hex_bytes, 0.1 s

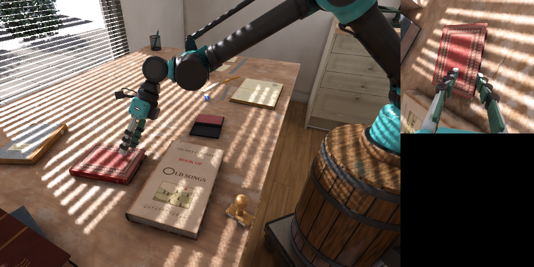R -228 447 559, -40 86 -32, 20 42 89, 45. Camera 1240, 0 58 82, 100 1 0

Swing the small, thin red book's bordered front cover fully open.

81D7E07B28008008009D9
